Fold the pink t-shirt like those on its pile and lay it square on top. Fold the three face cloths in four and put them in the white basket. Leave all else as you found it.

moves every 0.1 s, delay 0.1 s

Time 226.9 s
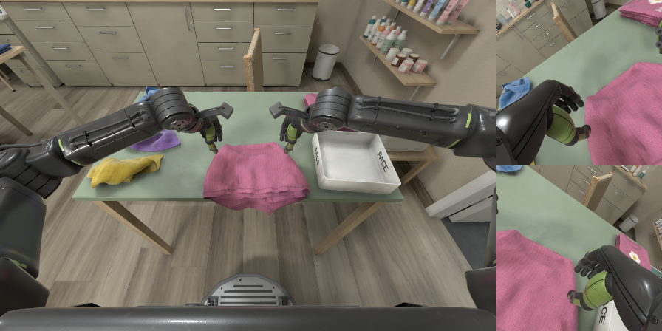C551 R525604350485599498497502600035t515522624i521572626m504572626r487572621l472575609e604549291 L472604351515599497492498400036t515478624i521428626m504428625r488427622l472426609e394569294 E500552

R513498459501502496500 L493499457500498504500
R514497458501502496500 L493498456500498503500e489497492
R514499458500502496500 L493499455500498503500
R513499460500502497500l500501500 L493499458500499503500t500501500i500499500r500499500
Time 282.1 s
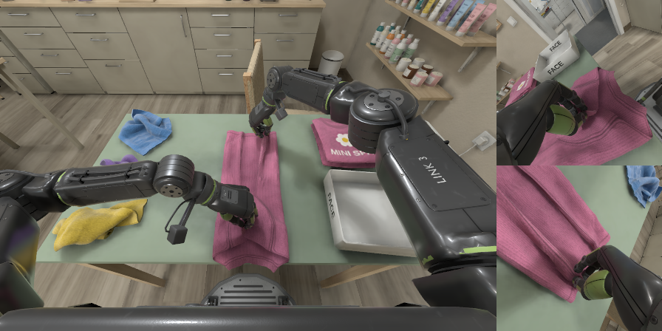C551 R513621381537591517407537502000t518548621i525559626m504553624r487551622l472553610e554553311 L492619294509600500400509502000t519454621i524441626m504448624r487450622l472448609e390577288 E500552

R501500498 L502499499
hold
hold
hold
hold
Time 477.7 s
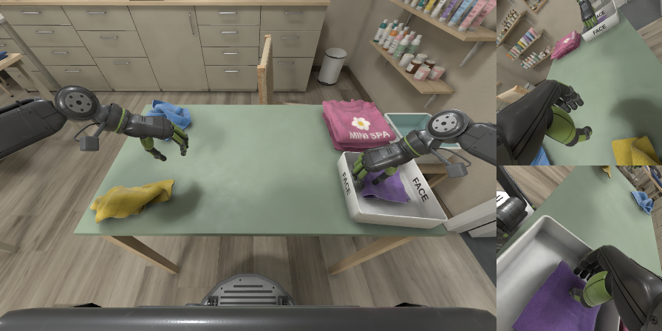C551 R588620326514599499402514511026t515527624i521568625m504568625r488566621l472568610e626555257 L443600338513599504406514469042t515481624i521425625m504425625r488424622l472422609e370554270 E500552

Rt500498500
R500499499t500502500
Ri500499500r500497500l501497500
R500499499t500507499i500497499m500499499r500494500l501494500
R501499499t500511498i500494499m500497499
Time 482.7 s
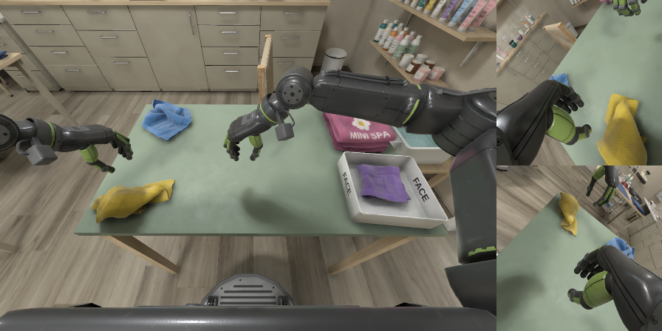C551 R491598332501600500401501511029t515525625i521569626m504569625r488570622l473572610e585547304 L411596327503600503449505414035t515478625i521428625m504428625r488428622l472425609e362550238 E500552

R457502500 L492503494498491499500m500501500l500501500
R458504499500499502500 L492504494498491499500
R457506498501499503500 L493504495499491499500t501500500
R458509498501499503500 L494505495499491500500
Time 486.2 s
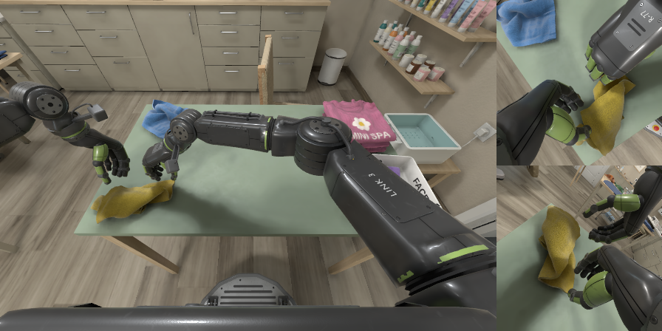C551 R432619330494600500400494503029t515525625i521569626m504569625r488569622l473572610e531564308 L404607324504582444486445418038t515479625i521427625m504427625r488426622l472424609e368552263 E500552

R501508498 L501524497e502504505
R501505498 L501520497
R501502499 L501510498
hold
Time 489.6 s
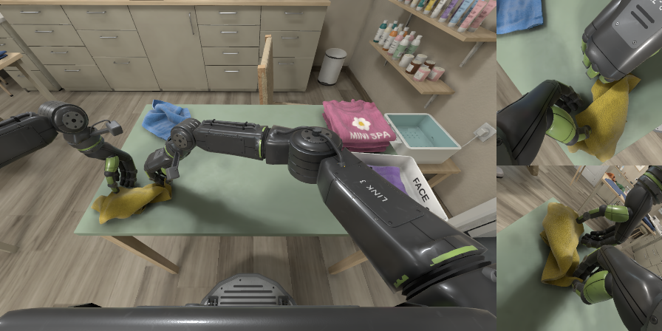C551 R431626331494600500400494503002t516542621i521558624m504561625r488557622l472559610e528568306 L404619323503578438487439422038t515479625i521426625m504427625r488426622l472424609e369554266 E500552

Ri499491497
R501500498r500499500
hold
R501501499m500495498
Rt501513495l500499500
L501499498t500497500i500501500m500501500r500506500l500506500
L500499497t500492499i500503500m500502500
Ri500490497 L500500495t500497500i500501500m500501500
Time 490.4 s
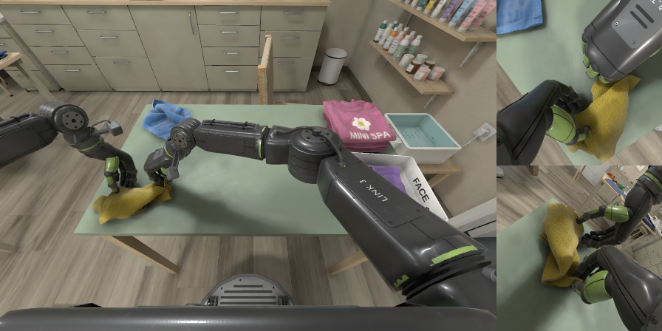C551 R431625330494600500400494503002t516542621i521558624m504561625r488556622l472557610e528568307 L404619323503578438487439422036t515478625i521427625m504427625r488429622l472427609e369554266 E500552

Rt501514495 L501500494t501490498i500505499m500503499r500503500l500503500
Rr500499500 L501499494t500499500i500505500m500505500r500501500l500501500
Rm500494498 L500499495i500504500
Ri499489496l501499500 L500500495t499500501i500503501m500504501r500502500l501502500
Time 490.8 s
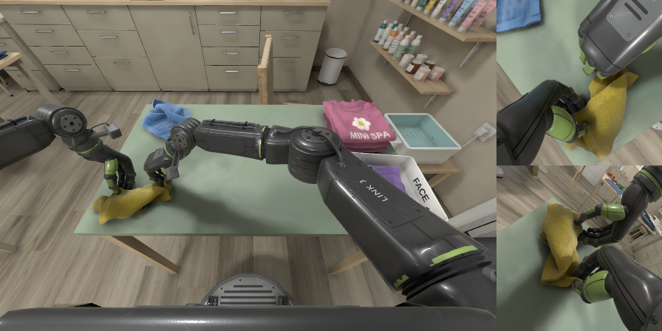C551 R431625330494600500400494503002t516542622i521558625m504561625r488555622l472557610e528568307 L404619321503578438487439422025t516471624i521432625m504431625r488433622l472431609e368554264 E500552

Rt501515494r500499500 Lt500501500i500499500m501500500r500504500l501504500
Rm501493498 L501499498t500491498i500504499m500502499r500505500l500505500
L501499498t501482495i500510497m500505498r500505500l500504500
L501500497t502478493i499512497m500507498
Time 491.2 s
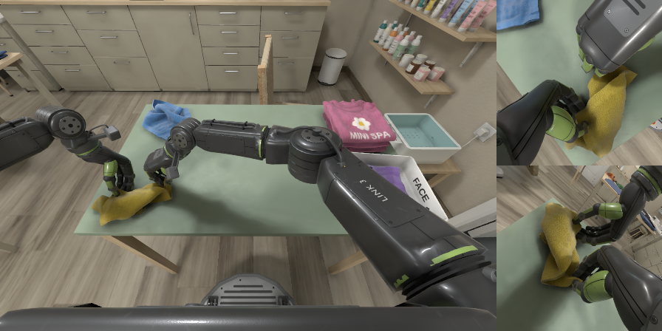C551 R431625330494600500400494503002t516542622i521558625m504560625r488554622l473556610e528568307 L404620320503578438487439422023t515471624i521433625m504433625r488436622l473434609e368554263 E500552

Ri499488496
R501501499500500499500m500494497l500499500 L500499498i500506498m500504499r500502500l500502500
Rr500499500 L500499498i500507498l500503500
L501499498t501491496m500503499r500502500
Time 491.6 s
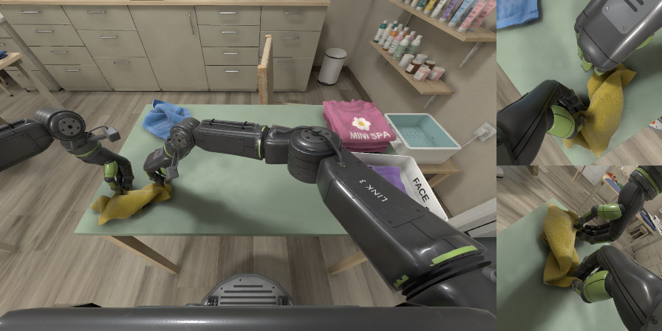C551 R430625330494600500400494503001t516542622i521558625m504559625r488554622l473556610e528568307 L404620319503578438487439422002t516457620i521440624m504440623r488440622l472437609e368554263 E500552

L501500498t501490496i500508498l500502500
Lm500503500r500502500
L501499498l500501500
Lt501489496i499509498m500503500l500502500
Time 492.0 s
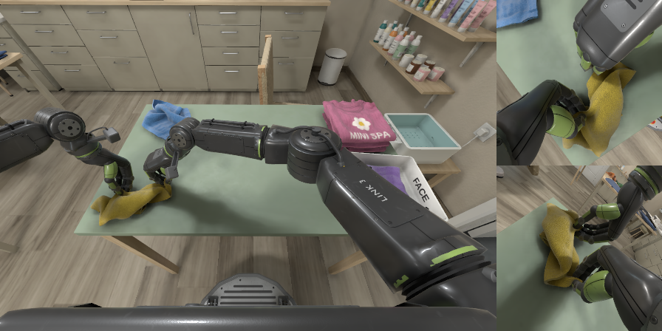C551 R430625330494600500400494503001t516542622i520558625m504559625r488553622l473555610e528568307 L404620319503578438487439422001t516457621i521441624m504441624r488442622l472440609e367555262 E500552

Lm500503499r500501500
Lt501488495i499509497m500503499r499501500
Lt501487495i499510497m500504499r500502500l500502500
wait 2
Lt502486494i500511496m500504498r500502500l500501500
R503500499500501500500 L500498499501500500500
R505497498500503500500 L500495499502500499500m501505498
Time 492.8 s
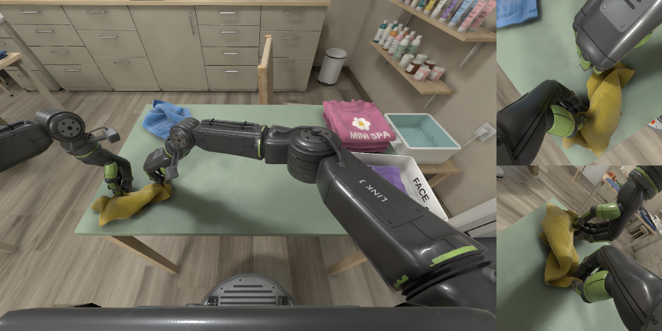C551 R430625330494600500400494503001t516542622i520558625m504559625r488553622l473555610e528568307 L404620319503578438487439422000t516457622i520441625m504442624r488445622l472443609e367554262 E500552

R507492498500504500500e510501502 L501491499504500499500
R510486498499506501500t502516493e513500504 L501488499506501500500
R512482497499508501500m501494498 L501484499507501500500t501485494
R513478497499510501500 L501481500508500499500
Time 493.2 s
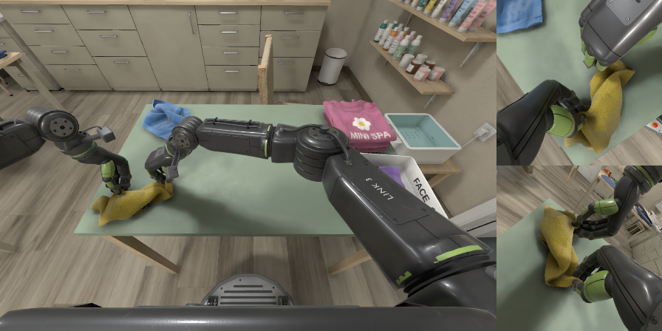C551 R433622330494600499401494509001t516542622i520559625m504559625r488553622l473555610e533567308 L404617319503582442486443419000t516457622i521441625m505443624r488446622l472444609e367554259 E500552

R515476497499512501500 L500478500510500499500
R516474498499513501500i500487495e519488505 L500475500512501499500i499512496l500501500
R517473498499514501500e518492504 L501472501513501498500
R516473498499515502500e517491503 L502470502513501498500
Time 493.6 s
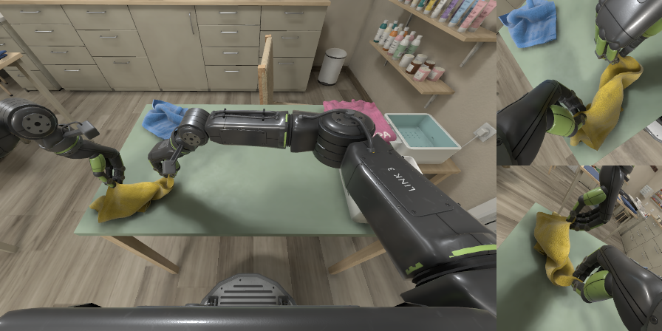C551 R439613329492600499404493526001t516542622i521559625m505558625r488553622l473555610e542561310 L404609319504589455484456411000t516456622i521441625m505443625r488446622l472444609e364552251 E500552

R516474499499515503500e517489502 L504468503513501498500r500501500
R515473499499515503500e513485502 L506467504513501498500m500505498
R515476498499515502500 L508468504512501498500
R514477498500515502500 L510467504512501498500
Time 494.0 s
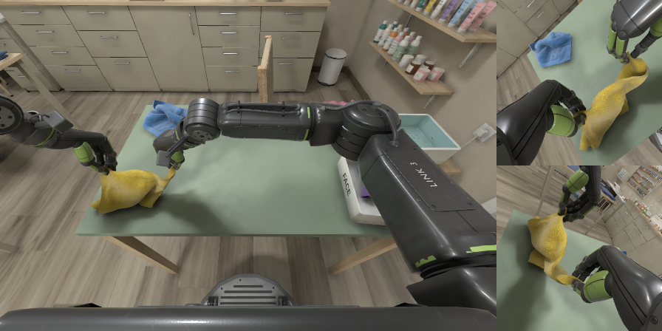C551 R445603329489599500411490544001t516542622i522559625m505559625r488553622l473555610e550556312 L405598322506596472482473405000t516456622i521441625m505443625r488447622l472445609e363550244 E500552

R514475499500514502500 L511467505512501498500
R515475498500514502500 L512469504512501498500
R517474499500515502500 L514470503510501498500t501486494i500513495
R518473498500515503500 L517470503509501498500
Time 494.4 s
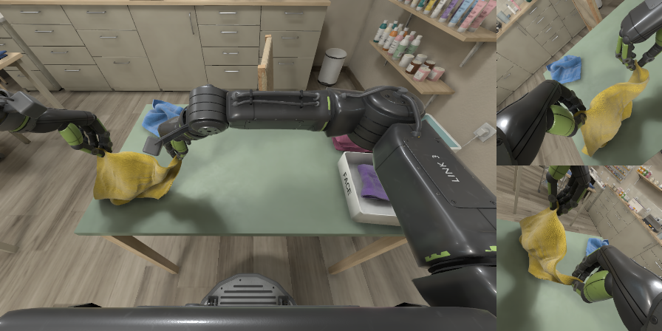C551 R451591329486599503425487565001t515542622i522558625m505559625r488553622l473555610e555550312 L409582325509599492480494402000t516456622i521440626m504443625r488447622l472445609e362549241 E500552

R520471498500514502500 L519470503508501498500
R522467498501513502500 L522470503507501498500
R524466498502513501500e512478497 L525473502507501498500
R525466498502514501500r500499500e512476496 L527478501507501498500
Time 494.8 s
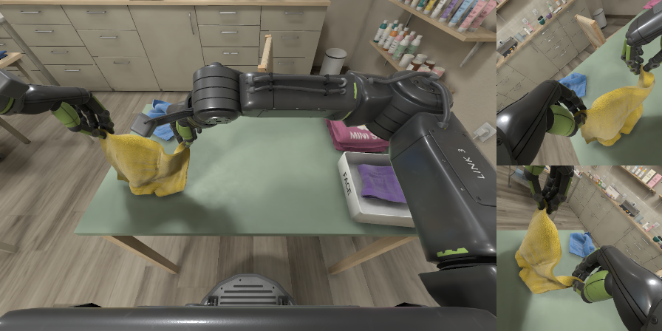C551 R460578328483598507442484580001t515542622i522558625m505559625r488553622l473555610e560544311 L417569327512599504478506403000t517456622i522440626m504443625r488447622l472445609e363548244 E500552

R526468498501514502500l500499500e512478495 L526483501507501499500
R527473497501513502500 L526489500506501499500
R529479498502512501500 L527492500504501499500
R530487498501510500500 L528494499502501499500
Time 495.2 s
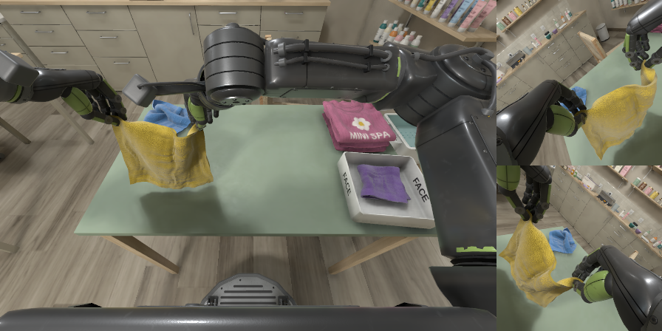C551 R471565328482597513460480589001t515542622i522558625m505559626r488552622l473555610e566535309 L428562328514598513477517404000t517456622i522440626m504443625r488447622l472445609e364547250 E500552

R530492498501507500500 L529495499502500500500e506492520
R531494499501504500500 L530496500502500500500e507490521
R533495498501502500500 L530496499
R534496498501502501500 L531496499501500499500
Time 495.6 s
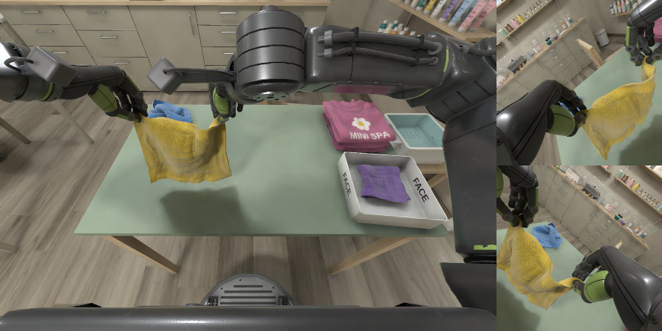C551 R484561328484597517470478593001t514542622i522558625m505559626r488552622l473554610e576533306 L441560328515597517477520405000t517456622i522440626m504443625r488447622l472445609e366544259 E500552

R535496498501503500500 L532496499
R536496498500503500500e531500484 L532497499502500500500
R536496498501503500500 L533497499
R538497498501502500500 L534497498502500500500
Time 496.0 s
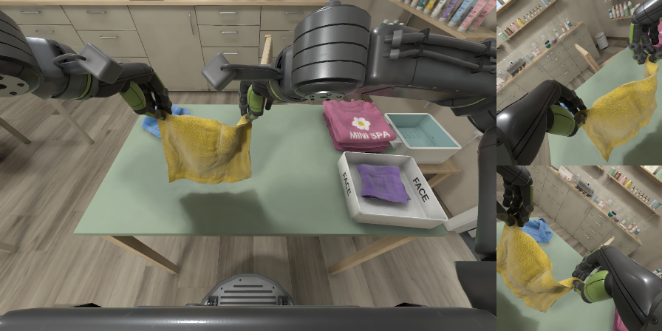C551 R499560327484597519474477594001t514542622i522558625m505559626r488552622l473554610e589534300 L454559328516597518477522405000t517456621i522440626m504443625r488447622l472445609e371540270 E500552

R539498498501502500500 L535497498
R540498498501503500500 L536498499501501500500
R538498498 L534498499501501500500e524487526
R535498498500502500500 L530498498502500499500
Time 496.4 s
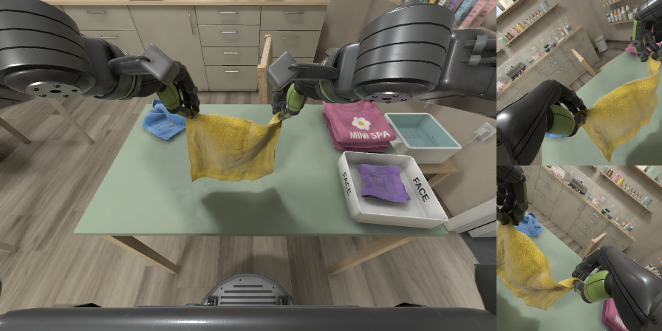C551 R515559327484596522478475594001t514542622i522558625m505559626r488552622l473554610e604537290 L469558328516597520476523406000t517455621i522440626m504443625r488447622l472445609e381536284 E500552

R530498498500502500500 L526498498
R525499498500502500500 L522499498
R520499498501502500500 L517499499501500500500
R515499499 L513500499
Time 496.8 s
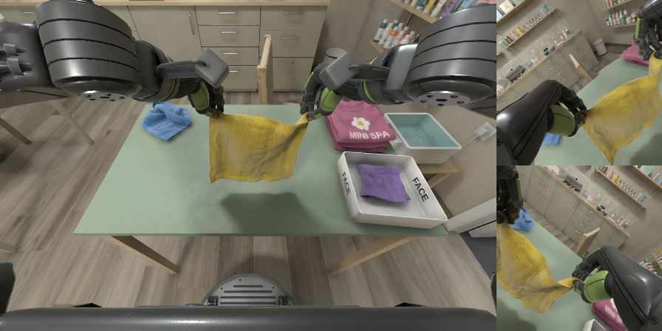C551 R529559326484596522481475595001t514542622i522558625m505559626r488552622l473554610e614541279 L481558328517596521477525406000t517455621i522440626m504443625r488447622l472445609e391532293 E500552

R509499499 L508499499
hold
hold
hold
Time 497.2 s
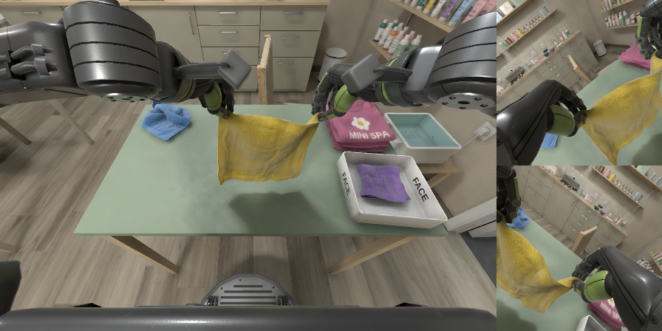C551 R533559326485596523482474595001t514542622i522558625m505559626r488552622l473554610e617542274 L485558328517596522477526406000t517455621i522440626m504443625r488447622l472445609e394531295 E500552

hold
hold
R499499499 L499500498
R498499499 L498500499
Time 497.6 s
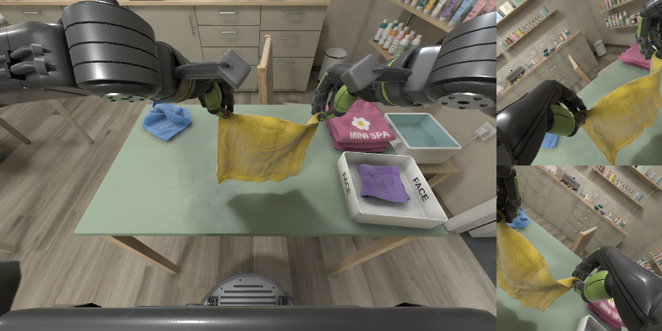C551 R533559326485596523482474595001t514542622i522558625m505559626r488552622l473554610e617542274 L485558328517596522477526406000t517455621i522440626m504443625r488447622l472445609e394531295 E500552

hold
L499499499
hold
hold
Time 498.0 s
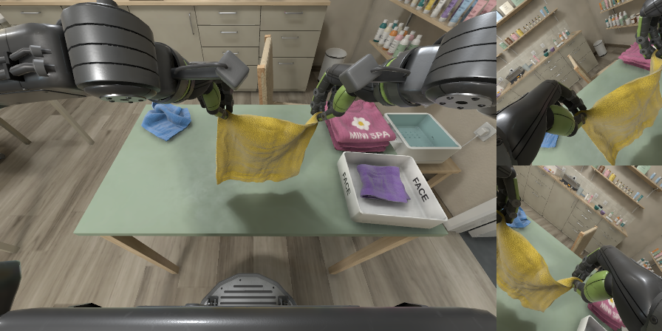C551 R533559326485596523482474595001t514542622i522558625m505559626r488552622l473554610e617542275 L484558328517596522477526406000t517455621i522440626m504443625r488447622l472445609e394531295 E500552

hold
hold
hold
hold
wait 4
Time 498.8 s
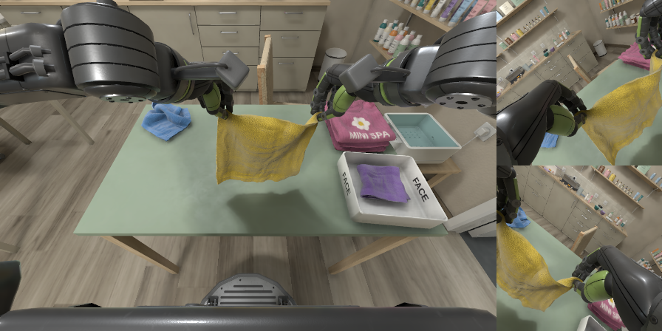C551 R533559326485596523482474595001t514542622i522558625m505559626r488552622l473554610e617542275 L484558327517596522477526406000t517455621i522440626m504443625r488447622l472445609e394531295 E500552

hold
hold
R500502498 L499502498
R501505497 L498506496
R502509496 L497510496
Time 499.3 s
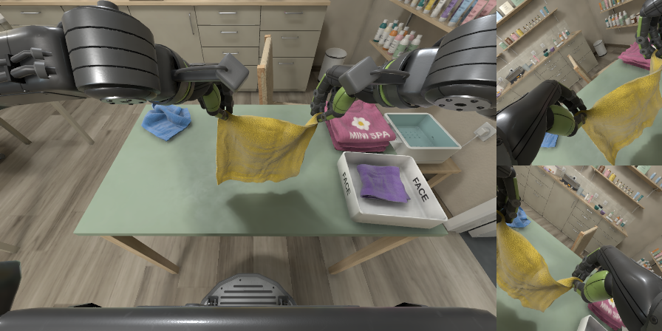C551 R533560326485596523482474595001t514542622i522558625m505559626r488552622l473554610e617542274 L484559327517596522477526406000t517455621i522440626m504443625r488447622l472445609e394531295 E500552

R503512496 L497513496
R502515498 L497515497
R501516501e504505495 L497517499
R501516507499500500500 L498517505
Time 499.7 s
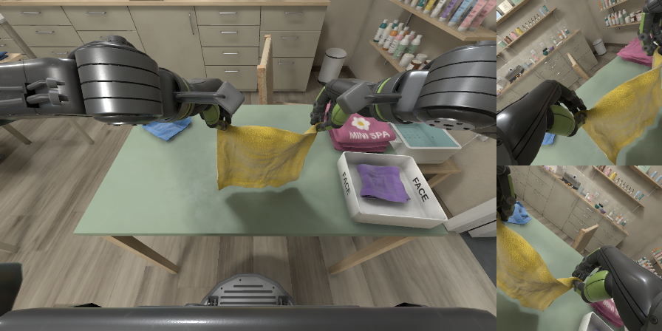C551 R534565325485596523482474595001t514542622i522558625m505559626r488552622l473554610e619545272 L483564326517596522477526406000t517455621i522440626m504443625r488447622l472445609e393535295 E500552

R500515513 L499517510
R500516519 L499516516499500501500
R500515522 L500515520e500507502
R500515522499500500500 L500515522
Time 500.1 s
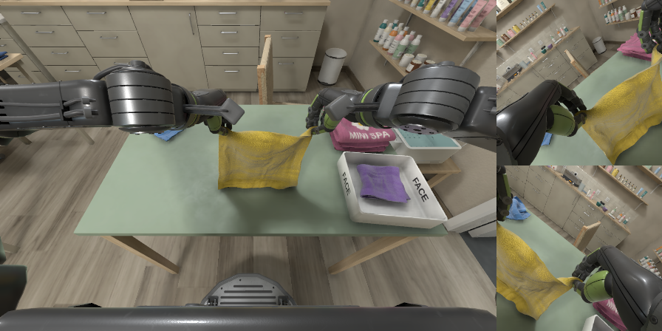C551 R535573332485596522481475595001t514542622i522558625m505559626r488552622l473554610e619548273 L483573332516596521476524406000t517455621i522440626m504443625r488447622l472445609e392540296 E500552

R500514520 L500514521500500500500
R500515519 L500514520
R500515518 L500515518
R500516517500500500500 L499516517499500500500
